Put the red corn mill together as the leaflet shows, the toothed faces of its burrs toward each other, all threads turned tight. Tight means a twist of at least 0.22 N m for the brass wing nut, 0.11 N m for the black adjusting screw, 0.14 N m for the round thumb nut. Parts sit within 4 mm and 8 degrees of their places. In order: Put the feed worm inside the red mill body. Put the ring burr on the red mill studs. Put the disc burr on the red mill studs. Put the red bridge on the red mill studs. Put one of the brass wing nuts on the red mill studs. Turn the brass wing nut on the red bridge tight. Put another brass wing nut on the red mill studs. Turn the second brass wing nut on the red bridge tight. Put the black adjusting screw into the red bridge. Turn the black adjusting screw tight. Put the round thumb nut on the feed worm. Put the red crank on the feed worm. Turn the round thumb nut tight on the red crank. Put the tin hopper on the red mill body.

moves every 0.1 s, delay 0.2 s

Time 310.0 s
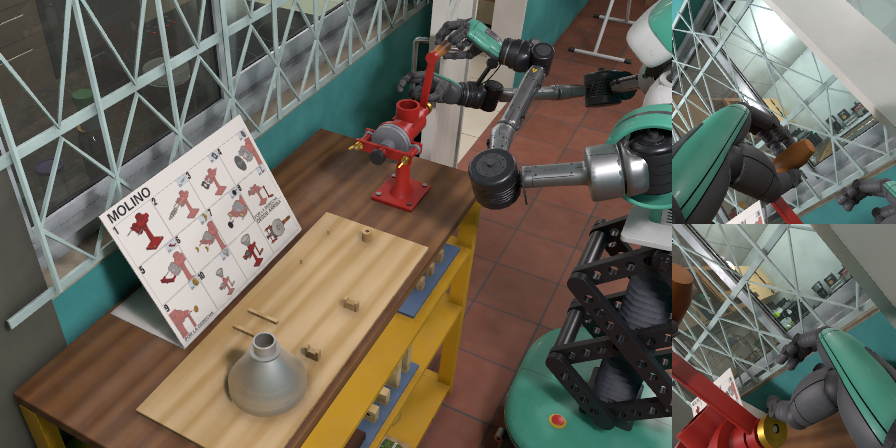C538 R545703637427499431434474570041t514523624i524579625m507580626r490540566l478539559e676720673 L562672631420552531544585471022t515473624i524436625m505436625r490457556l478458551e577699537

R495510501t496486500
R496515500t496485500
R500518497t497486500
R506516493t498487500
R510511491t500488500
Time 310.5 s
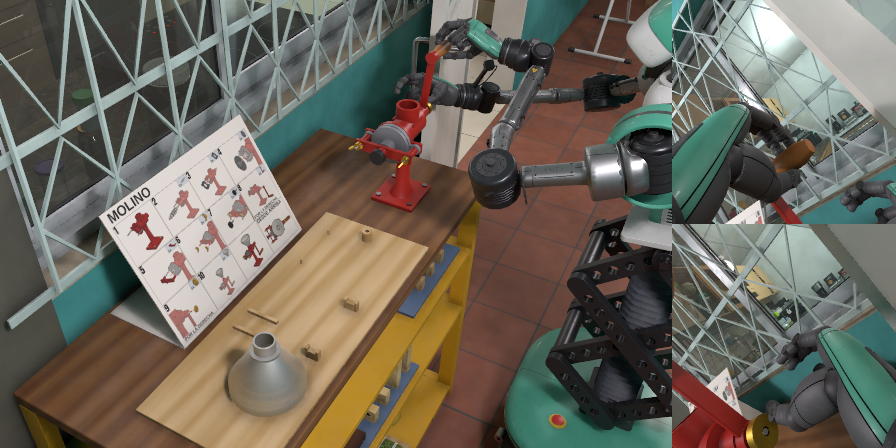C538 R543707638428500431434474570049t511515624i524579625m507580626r490540566l478539559e676725669 L562672631420552531544585471022t515473624i525436625m505436625r490457556l478458551e577699537

R513505490t502492500
R513501492t503498500
R513497493t504507500
R510492494t503509500
R507487496t502508500
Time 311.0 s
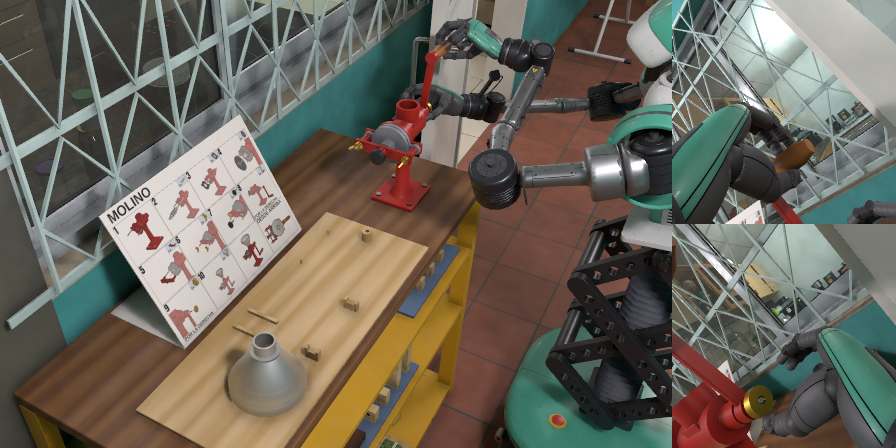C538 R549710634428500431434474570058t513506624i524579625m507580626r490540566l478539559e681727669 L562672631420552531544585471022t515473624i525436625m505436625r490457556l478458551e577699537

R503485498t502506500
R498485502t502506501
R493485504t503507501
R489490507t504509500
R486495508t502512500
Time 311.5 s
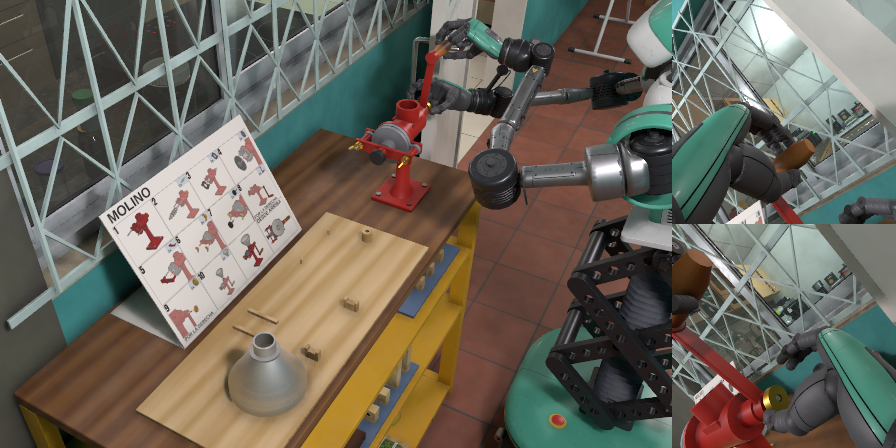C538 R550704633428500431433474570057t513508624i524579625m507580626r490540566l478539559e680720674 L562672631420552531544585471022t515473624i525436625m505436625r490457556l478458551e577699537

R485502509t499512499
R486507508t496510499
R490512507t494506499
R494515504
R498516500t493498500
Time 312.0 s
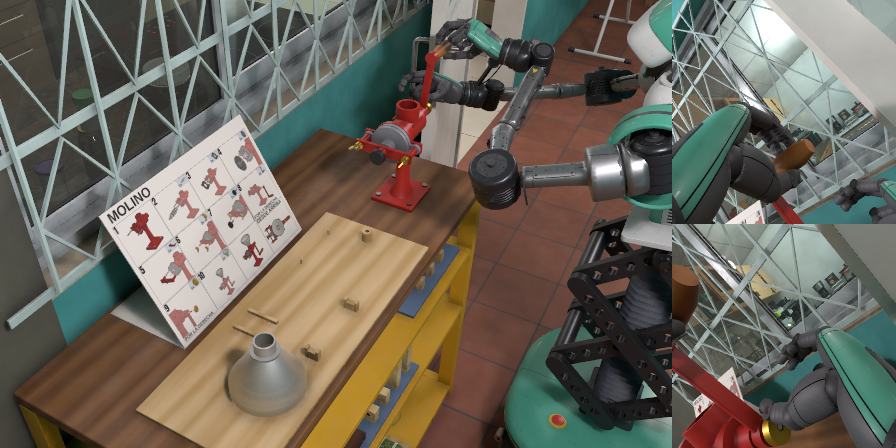C538 R544703637428499431433474570044t520520624i524579625m507580626r490540566l478539559e676721672 L562672631420552531544585471022t515473624i525436625m505436625r490457556l478458551e577700537

R503514497t496496500
R508512495t497495500
R511508493t499494501
R512502492t500493501 Lt502470489i497515494m501512495
R513497492t502494501e510502502
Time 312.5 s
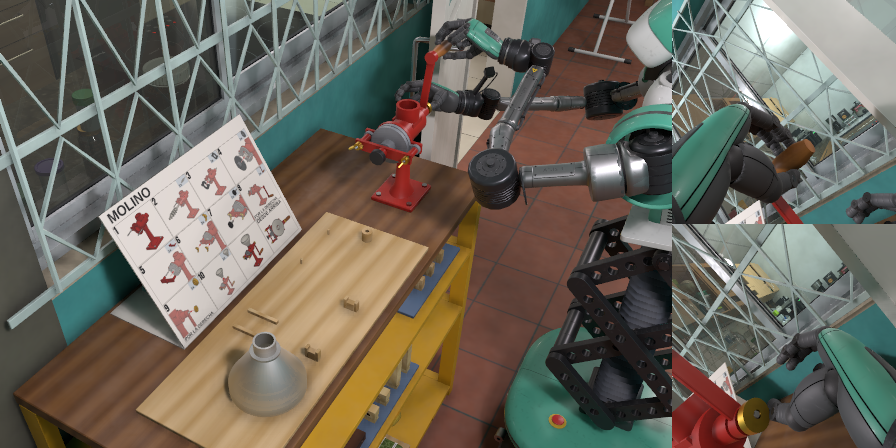C538 R545710636428500431433474570045t512520624i524579625m507580626r490540566l478539559e678728667 L562672631420552531544585471022t515473624i525437625m505436625r490457556l478458551e577699537

R512492493t503495500e508497506
R509488495t504497500e505491510
R505485498t505499500e500486512
R500485500t506502500e497485511
R495486503t505504500e494487508
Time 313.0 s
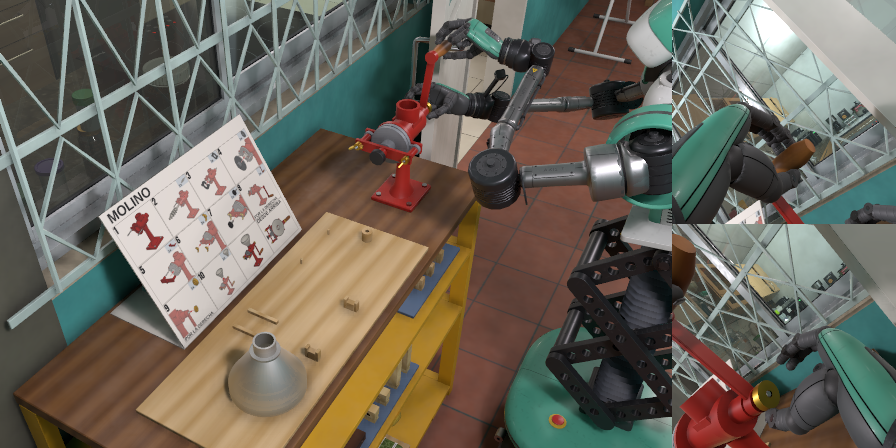C538 R550708633428500431434474570054t511510624i524579625m507580626r490540566l478539559e681725671 L562672631420552530544585471022t515473624i524437625m507436625r490457556l478458551e577699537

R491488505t505507500e491490505
R488493507t502509500e490494501
R486498508t500510500e490498497
R487504508t497508500e491504493
R489510507t495506500e493509490
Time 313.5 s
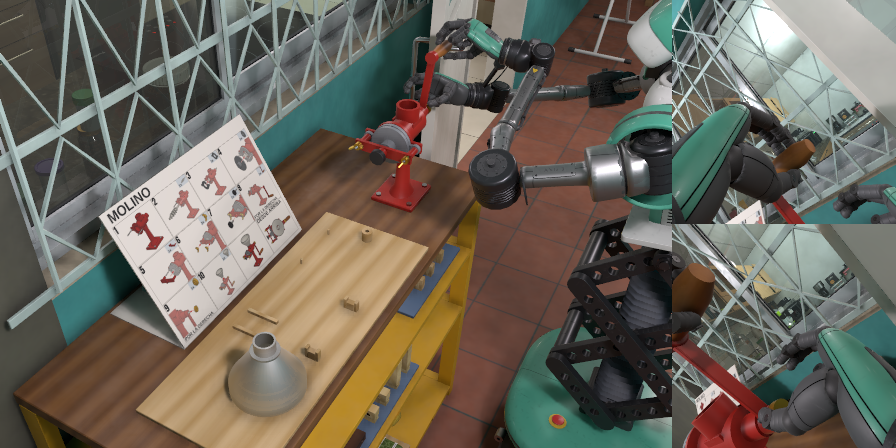C538 R547702635428499431433474570053t520511624i524579625m507580626r490540566l478539559e677721673 L562672631420552530544585471022t515473624i524437625m507436625r490457556l478458551e577699537

R492515505t493504500e496514488
R496517502t492501500e499516486
R501517498t492497500e503517487
R505513495t495495500e506514489
R510509493t497494500e509511494
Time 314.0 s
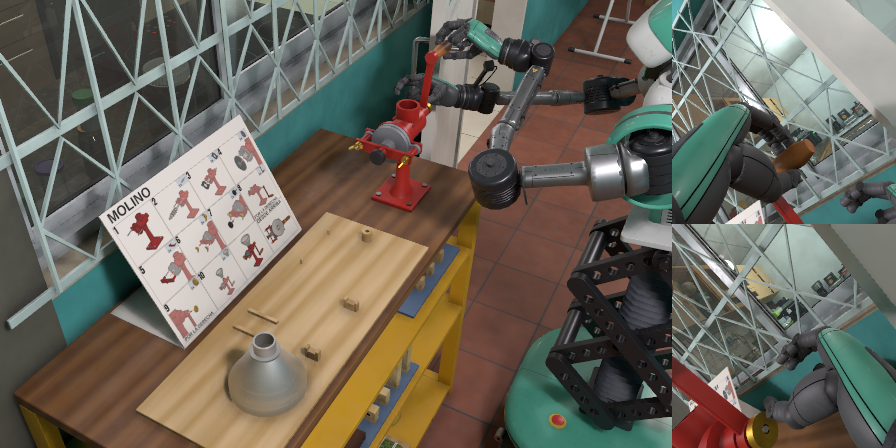C538 R543708637428500431433474570044t514521624i524579625m507580626r490540566l478539559e676726668 L562672631420552530544585471022t515473624i524437625m507436625r490457556l478458551e577699537

R512505492500500501500t500494500e510508497
R513501492502497503500t501494500
R512497491504494505500t503496500
R511493490506489508500
R510492490508487510500t504499500
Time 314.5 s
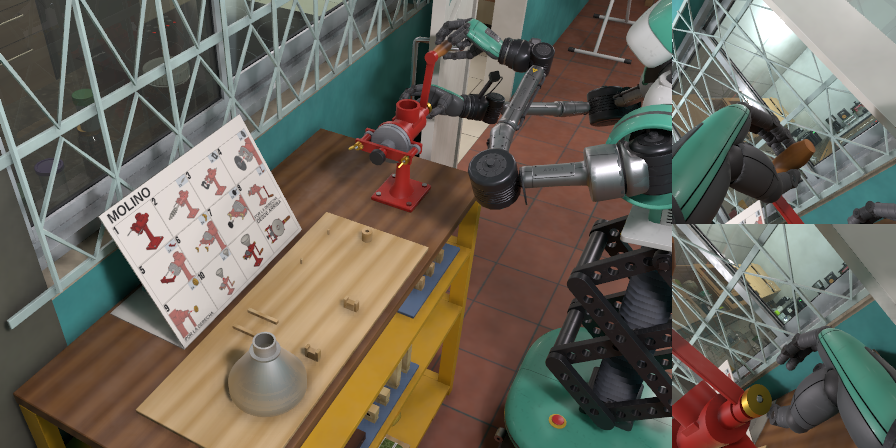C538 R548710634429499429432471568050t511514624i524579625m507580626r490540566l478539559e681732664 L562672631420552530544585471022t515473624i524437625m507436625r490457556l478458551e577700537

R506496492509486511500t502500500
R502499494508486511500t501501500 Lt503469489m499512495
R500501496505490508500
hold
Rt500501500
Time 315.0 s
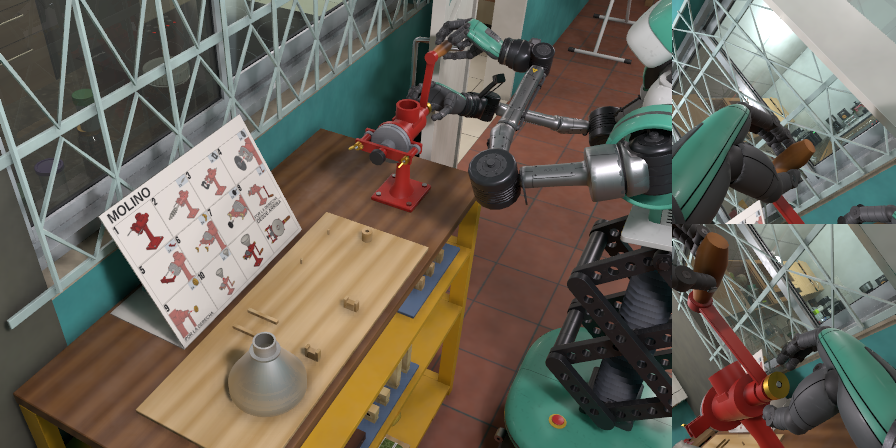C538 R552709629447500415426451546051t515513624i524579625m507580626r490540566l478539559e676740650 L562672631420552530544585471022t515473624i524437625m507436625r490457556l478458551e577700537

hold
Rt500503500i500497500m500497500
Rt500505500i500495500m500494500
Rt500505500i500495500
Rt500505500i500495500m500494500
